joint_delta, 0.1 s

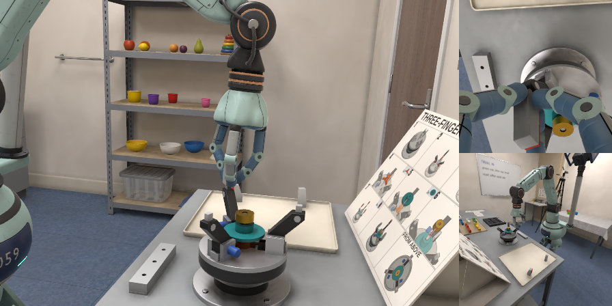R joints -6 21 94 -5 60 41, 474 39 160, -7 -6 -100, 85 -53 -2, 10, tips 0 -17 145, 4 2 144, -14 9 146. Torso joints 230. Base. Camera 595 -646 372, -18 95 -24, 98 20 4

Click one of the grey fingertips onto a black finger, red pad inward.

R484494517467479536490t500516492i485492489m519485487
